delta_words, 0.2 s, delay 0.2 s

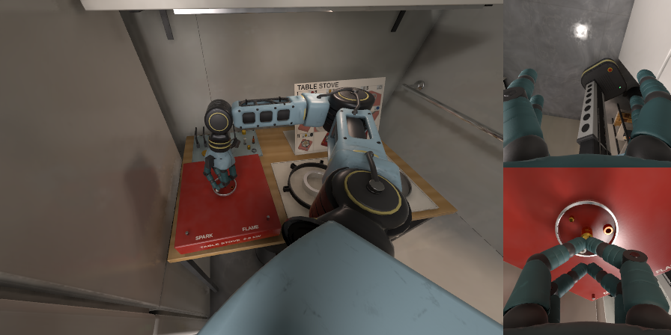R -101 438 336, -10 98 -17, 85 0 -53, 0, tips 19 -8 130, 19 5 129, -19 6 130, -19 -6 130. L -376 263 -363, -1 100 -8, -28 8 96, 112, tips 19 66 131, 19 -66 131, -19 -66 131, -19 66 131. Base. Head -50 47. Camera 1395, 0 74 68, 100 0 0

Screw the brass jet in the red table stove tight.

R right 5 down 8 near 3 ccw 20 open 4t500498502i500505502m500503502r500497502 L right 0 tipaway 0 B500500500
